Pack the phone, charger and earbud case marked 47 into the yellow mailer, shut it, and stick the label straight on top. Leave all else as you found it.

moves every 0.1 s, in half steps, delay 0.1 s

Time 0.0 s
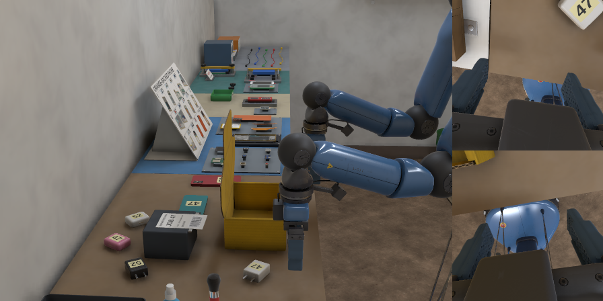C519 R561652623500600500510500599094e636617634 L534652515500600500510500599094e611612525

hold
R496506511 L490492497501502503500
R488516530 L475482494500506506500
R484522543 L454464492502512513500
R483524547 L435442488506522521500
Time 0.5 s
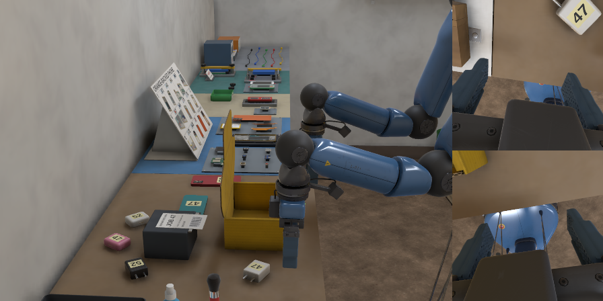C519 R559654627500600500510500599094e636617635 L530649514497600500513500599094e609611525

R487518534 L437440486506522521500
R496508513 L455454490504514514500
L477472493504506508500
hold
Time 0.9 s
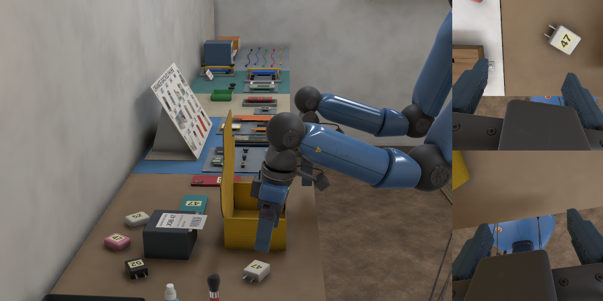C519 R557658633500600500510500599094e634617637 L518638511484599506526499596094e602606522

hold
R500498500 L501500503
hold
hold
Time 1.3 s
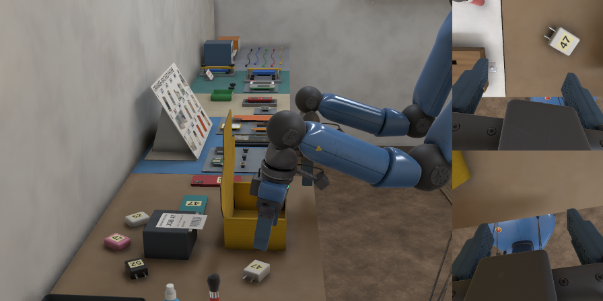C519 R557657633500600500510500599094e635617637 L518637511484598506527498596094e602606522

hold
B503500499
B507501497
B511502494
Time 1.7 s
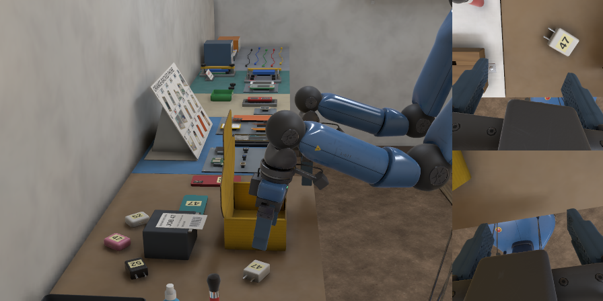C519 R556657633500600500510500599094e634617637 L518637512484598506527498596094e601606522

L496502501 B515503492
B519503491
B522504489
B525505487
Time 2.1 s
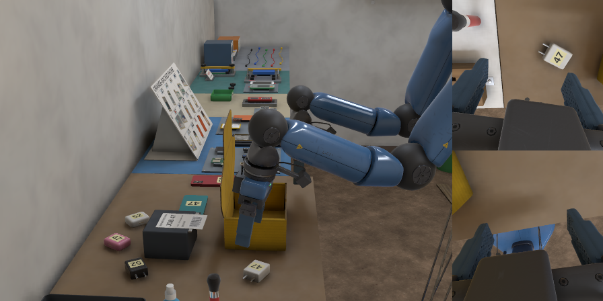C519 R550657636500600500513500599094e629617637 L508637515484598507529498596094e594606523

B528505486
B530505485
B531505483
B533505483
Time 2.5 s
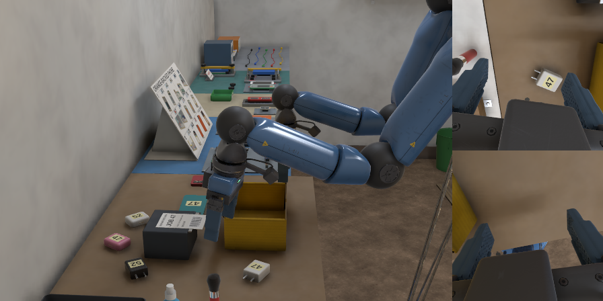C519 R540657640500600500517500598094e619617639 L492637522484598508534498594094e579606526

B534505483
B534506483
B533506483
B533505483
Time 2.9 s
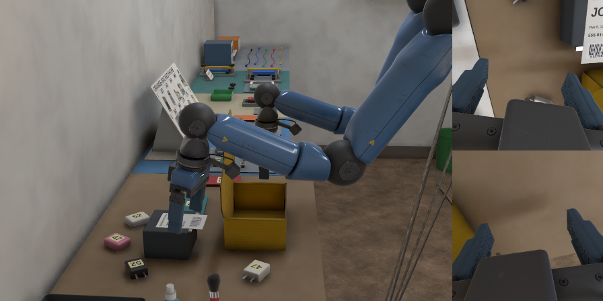C519 R528657647500600500523500597094e607617641 L474637531485598508539498592094e561606530

B531505484
B529505485
B526505486
B524504488
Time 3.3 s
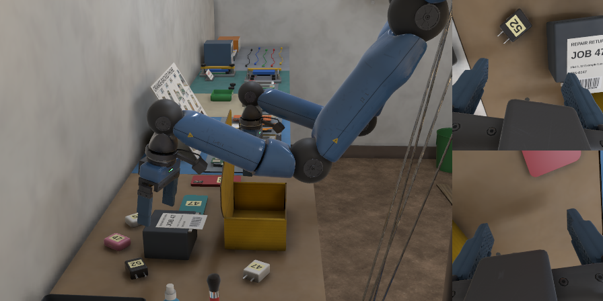C519 R517657653500600500527500596094e596617644 L458637541485598509543498590094e544606536

B521503490
B517503491
B513502493
B509502495
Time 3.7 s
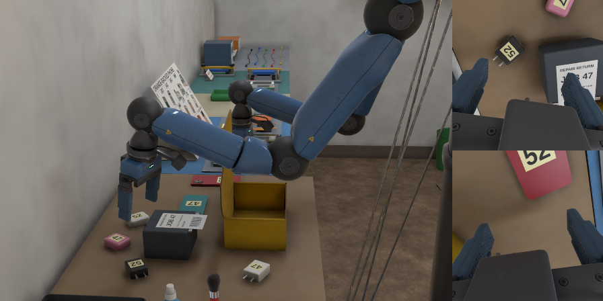C519 R510658658500600500530500595094e588617646 L448638547486598509546498589094e533606540

B505501497
hold
hold
R483506493499488502500 L494514513499502502474
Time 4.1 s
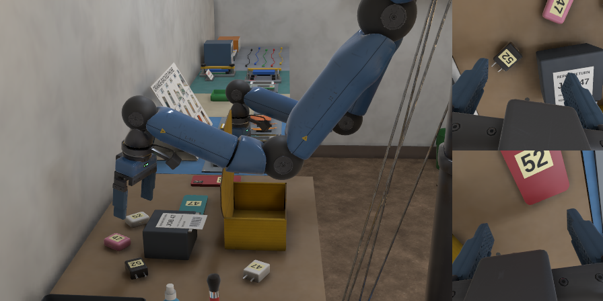C519 R509657659500600500531500595094e586617646 L446637549486598510546498589094e530606541

R462516486501474503500 L480534529501504503500
R443524482501456504500 L462556547505510510500
R430526482500440506500 L449574561508516515500
R431524478500432506500 L446582571509518518500
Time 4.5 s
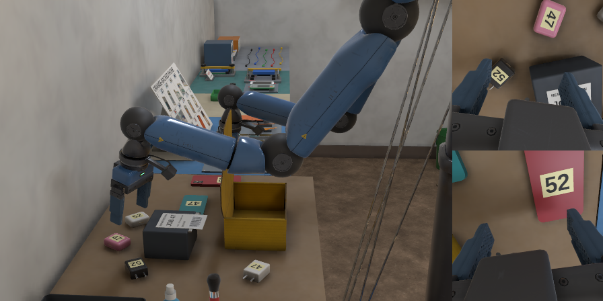C519 R500661656498600500506500600094e581615646 L440647556481597513552498586079e529605543

R438520476500432506500 L449578568509518518500
R449514469498432508500 L462560553506514513500
R456508461498432508500 L476538534504506508500
R463504452498432508500 L488518517
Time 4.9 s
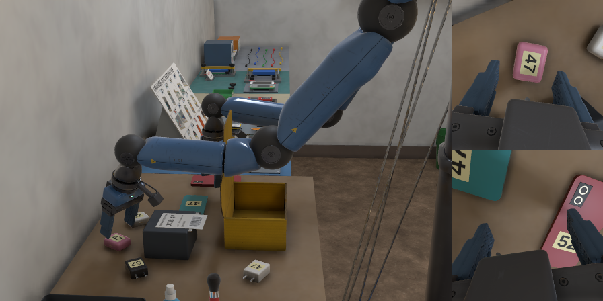C519 R487666649494600496454500589094e571611645 L430662569474594520561499579068e525602546

R468502448496432507500
R472500443494432505500 L498498499
R474496437494432505500
R476494429494432505500
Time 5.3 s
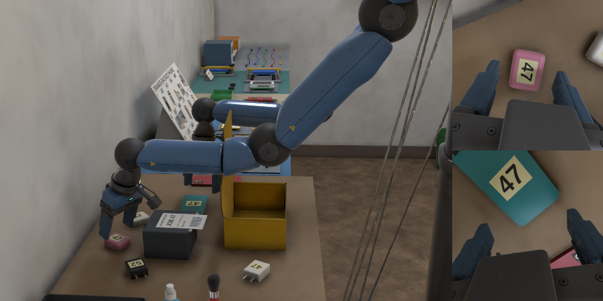C519 R480666637493599490416500554094e564607643 L429664571473594521561500579068e524601547

R477494428493436502500
R481494435494450500500
R486494451497466501500
R494496473499484502500
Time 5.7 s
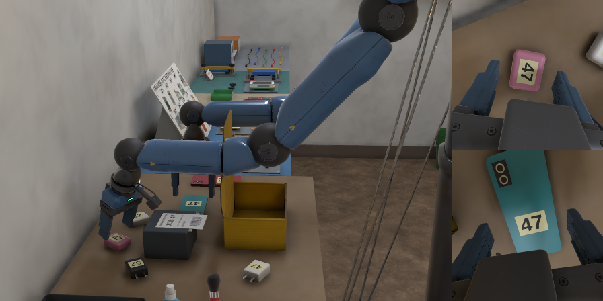C519 R475665622498599483401500513094e556600638 L429664571473594521561500579068e524601547

hold
hold
hold
hold
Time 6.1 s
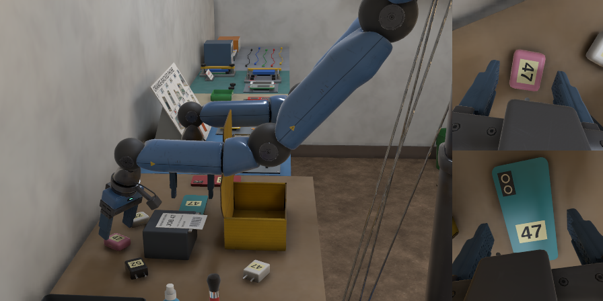C519 R475665620498599483400500509094e555599637 L429664571473594521561500579068e524601547

hold
R500510500
R502520501
R502530501
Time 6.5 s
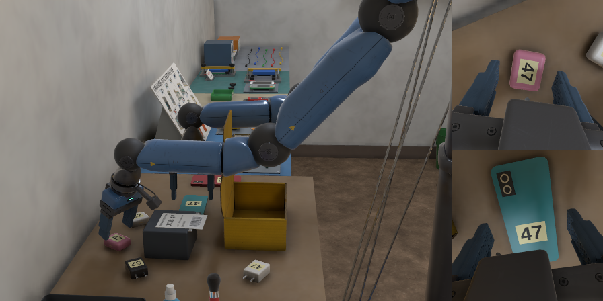C519 R475667620498599483400500509094e555599637 L429664571473594521561500579068e524601547

R502538501
R500530500
R500516500
R500506500
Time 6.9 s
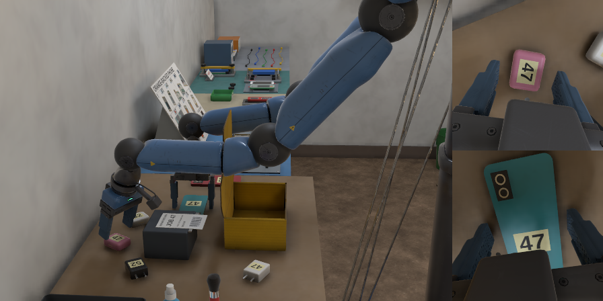C519 R475673620498599483400500509094e554598637 L429664571473594521561500579068e524601547

hold
hold
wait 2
R500500500500500500464 L500510500
L502522501
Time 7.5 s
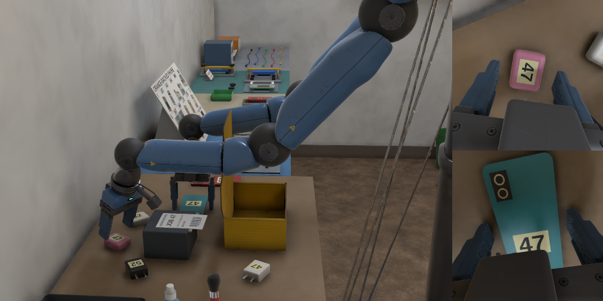C519 R475674621498599483400500509094e554598637 L429664571473594521561500579068e524601547

L502532501
L501536503
L502528501
L502516501
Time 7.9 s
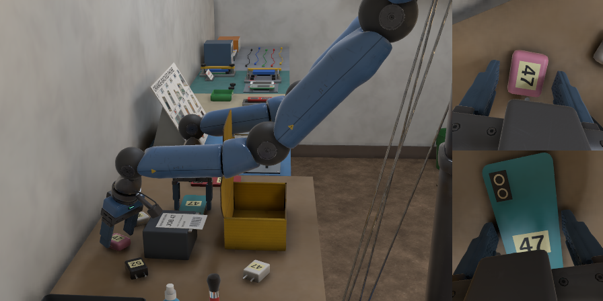C519 R475674621498599483400500509074e553598637 L429670571473594521561500579068e522600548

L500506500
R502498501
R502488501
R501474503
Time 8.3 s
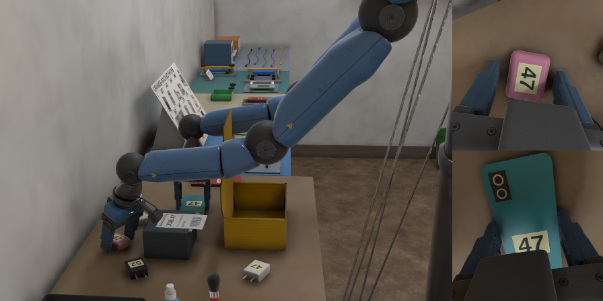C519 R475674621498599483400500509071e554598637 L429673571473594521561500579068e522599548

R504454514499500502500
R513438531499500504500
R526450563499500508500
R542470591500500513500
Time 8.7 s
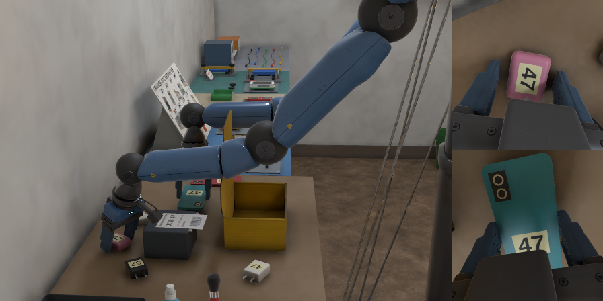C519 R476665624496598483400498510071e558602639 L429673571473594521561500579068e522599548

R561482597501500517500
R577484587502500521500
R593480563502500521500
R604474537504502520500
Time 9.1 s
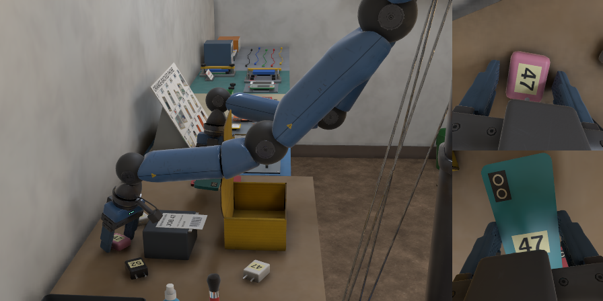C519 R488659644483597483402485510071e577613646 L429673571473594521561500579068e522599548

R612470510502502520500
R614468490501500517500
R608466469498500512500
R599464452496500507500
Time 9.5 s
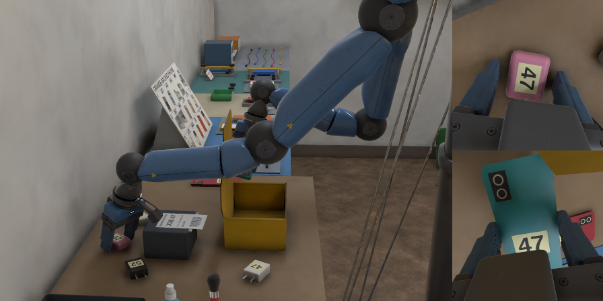C519 R513653648469594485405470510071e606621643 L429672571473594521561500579068e522599548

R581464425494498500500 L500500500
R557468401489498494500
R524476386489498488500
R493482378490498484500
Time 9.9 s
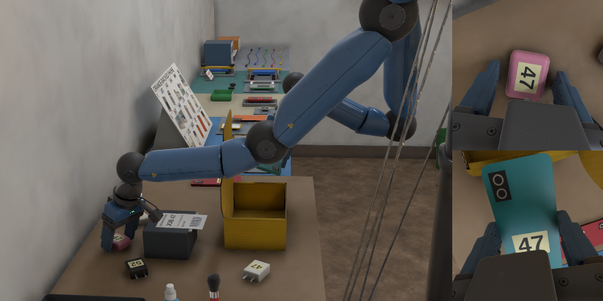C519 R531645633467593481406469511071e624621642 L429672571473594521561500579068e522599548

R472492378494498479500
R460502382497498476500
R454516387501500477500
R454534395504500480500
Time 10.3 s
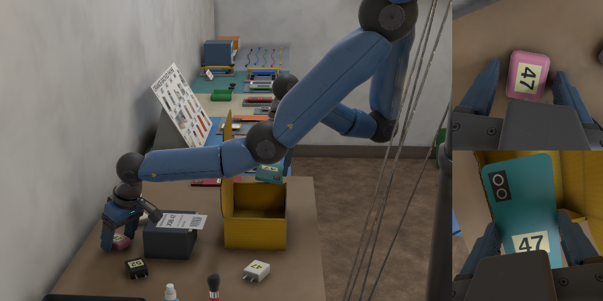C519 R527644607482596477402484511071e607621640 L429673571473594521561500579068e522599548

R464564421505500483500
R478588449507500485500
R490598474503500490500
R497592491502500494500
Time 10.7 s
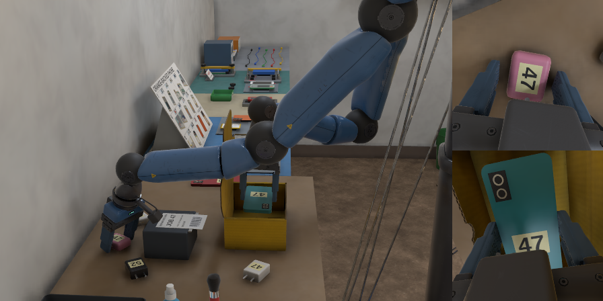C519 R519657590495598482401497511071e593618632 L429673571473594521561500579068e522599548

R501568498
R501538498
R499516497
hold
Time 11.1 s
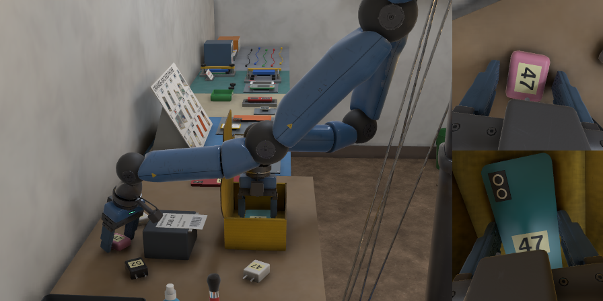C519 R519672589498598483401500511071e593618632 L429673571473594521561500579068e522599548

hold
hold
hold
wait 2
L500498500
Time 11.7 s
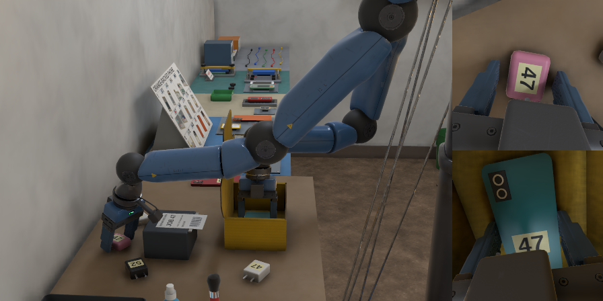C519 R519673589498598483401500511071e593618632 L429672571473594521561500579068e522599548

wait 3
R502500501500500500515 L502498501500500500464
hold
L500500500
hold
hold
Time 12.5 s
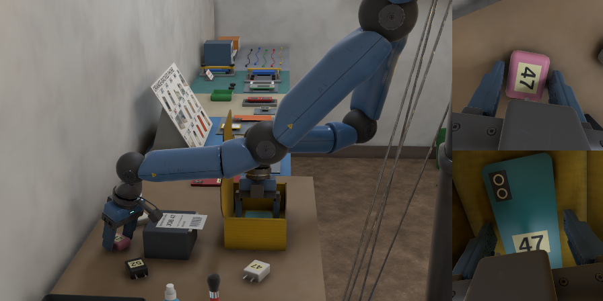C519 R519673589498598483401500511086e593618632 L429672571473594521561500579050e522599548

hold
hold
hold
R501490498500502500500
R501474498497506501500
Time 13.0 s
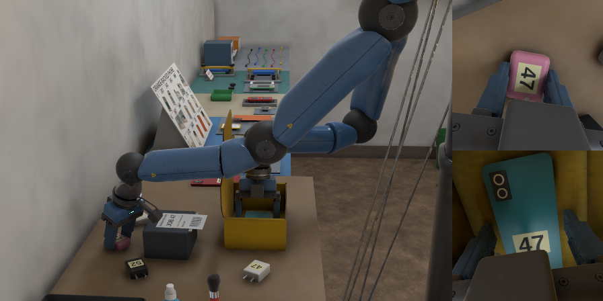C519 R519673589498598483401500511086e593618632 L429672571473594521561500579045e522599548

R500446506492516504500 L500494500
R502414520484530510500 L502484501
R508404542476542516500 L504464489
R514416574471550520500 L508440469
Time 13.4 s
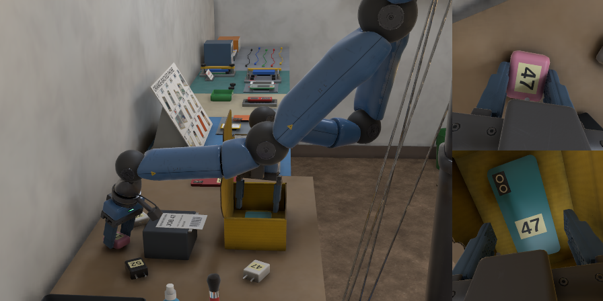C519 R519658592489596475404496528086e596619634 L429670571473594521561500579045e522600548

R513438598469556524500 L519426447
R509458612471560524500 L533424429
R504474621474562523500 L553436418
R497486627479564519500 L572454418
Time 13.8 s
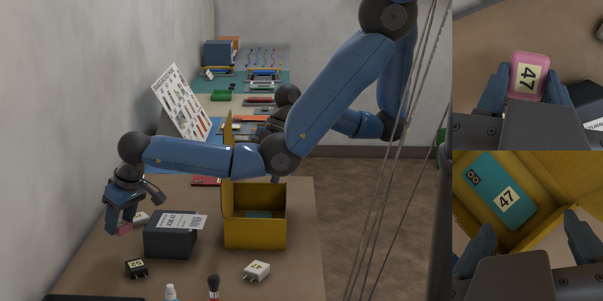C519 R521646614460585466426492567086e617621642 L434654558473594521561500579045e529605543

R494494630483564514500 L589472425
R496502633487564508500 L599484433
R497504633490560505500 L607492442
R499504634492552504500 L611498449501502498500
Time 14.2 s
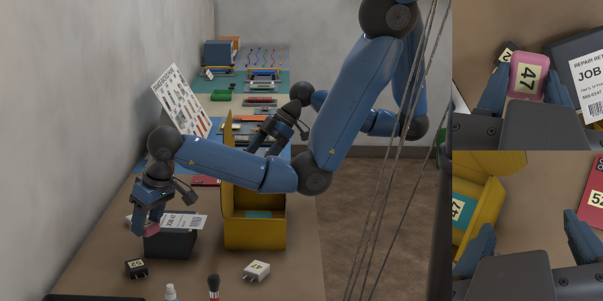C519 R520645642439577480466498594086e631620639 L455648542473594521561500579045e545614537

R502502620496542505500 L614502459501506498500
R501500589499528504500 L617502468501508498500
R502498553501516503500 L620502479498510499500
R501498523 L621504496498512499500
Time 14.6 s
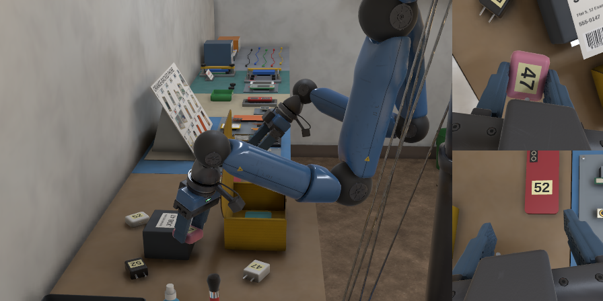C519 R520645665433574494492501600086e630620635 L480648533474594522564500577045e566620536

L617502522501514498500
L608496551501516498500
L591494577500518500500
L570492598500518500500
